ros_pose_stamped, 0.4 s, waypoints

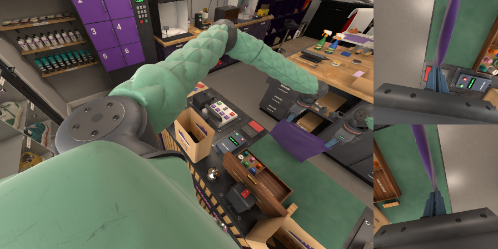R 891 -46 1104, 0 0 -100, 100 -3 0, 3. L 899 156 1097, 0 0 -100, -100 3 0, 3. Base. Head 55 50. Camera 115 64 1696, 36 53 -77, 82 -57 -1
right_pose: {position: {x: 0.8913, y: -0.0455, z: 1.1035}, orientation: {x: -0.719, y: -0.695, z: 0.001, w: 0.000}}
right_gripper: {position: 0.0027}
left_pose: {position: {x: 0.8991, y: 0.1562, z: 1.0966}, orientation: {x: -0.695, y: 0.719, z: 0.000, w: 0.000}}
left_gripper: {position: 0.0027}
base: {forward: 0.0000, left: 0.0000, turn_left: 0.000}
head: {pan: 0.959, tilt: 0.872}

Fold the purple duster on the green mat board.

right_pose: {position: {x: 0.8925, y: -0.0447, z: 1.1133}, orientation: {x: -0.719, y: -0.695, z: 0.001, w: 0.000}}
right_gripper: {position: 0.0051}
left_pose: {position: {x: 0.9003, y: 0.1526, z: 1.0825}, orientation: {x: -0.695, y: 0.719, z: 0.000, w: 0.000}}
left_gripper: {position: 0.0044}
